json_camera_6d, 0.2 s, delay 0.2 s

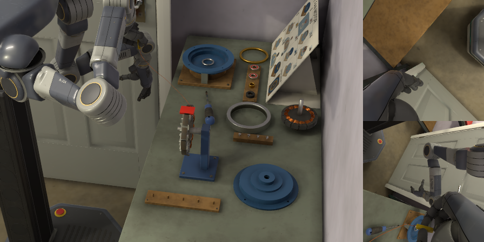R -115 -221 1764, 64 40 66, -70 -7 71, 0, tips 19 37 105, 19 53 108, 7 46 62, -10 43 56, -22 41 51. L -201 -128 2352, -67 35 66, -68 -65 -35, 96, tips 15 12 123, 21 -106 124, 4 -106 125, -12 -107 122, -28 -104 102. Base. Camera 2082, 0 -79 -61
{"right": {"position": [-0.115, -0.221, 1.764], "rotation": [-0.333, 0.913, -0.236, -0.696, -0.070, 0.714], "gripper": 0.000, "thumb": [0.019, 0.037, 0.105], "index": [0.019, 0.053, 0.108], "middle": [0.007, 0.046, 0.062], "ring": [-0.010, 0.043, 0.056], "little": [-0.022, 0.041, 0.051]}, "left": {"position": [-0.201, -0.128, 2.352], "rotation": [-0.305, 0.677, -0.670, -0.679, -0.648, -0.346], "gripper": 0.096, "thumb": [0.015, 0.012, 0.123], "index": [0.021, -0.106, 0.124], "middle": [0.004, -0.106, 0.125], "ring": [-0.012, -0.107, 0.122], "little": [-0.028, -0.104, 0.102]}, "base": [0.000, 0.000, 0.000]}

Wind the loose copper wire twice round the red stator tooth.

{"right": {"position": [-0.181, -0.129, 1.815], "rotation": [-0.317, 0.885, -0.340, -0.755, -0.019, 0.655], "gripper": 0.000, "thumb": [0.021, 0.047, 0.101], "index": [0.021, 0.043, 0.102], "middle": [0.007, 0.046, 0.062], "ring": [-0.011, 0.043, 0.056], "little": [-0.022, 0.041, 0.051]}, "left": {"position": [-0.201, -0.127, 2.352], "rotation": [-0.305, 0.677, -0.670, -0.678, -0.648, -0.346], "gripper": 0.096, "thumb": [0.015, 0.012, 0.123], "index": [0.021, -0.106, 0.124], "middle": [0.004, -0.106, 0.125], "ring": [-0.012, -0.107, 0.122], "little": [-0.028, -0.104, 0.102]}, "base": [0.000, 0.000, 0.000]}
